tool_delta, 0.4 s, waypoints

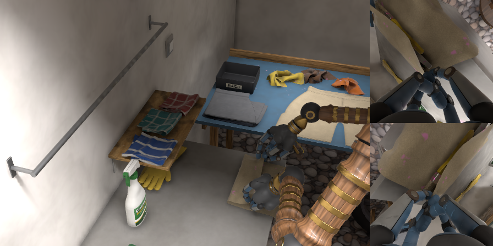R 307 1257 1469, -63 78 -4, -75 -59 31, 0, tips 0 -6 176, -25 0 113, 0 11 178, 15 0 152. L 235 1258 1219, -35 83 44, 83 49 -26, 0, tips 0 5 175, -25 0 113, -1 -12 178, 15 0 152. Base. Camera 2206, -1 59 81, 100 1 0

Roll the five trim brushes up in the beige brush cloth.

R498495505498500501500t500503499i499500501m500493496r502500498 L497505507500500500500t500498498i499500500m501508495r503500498
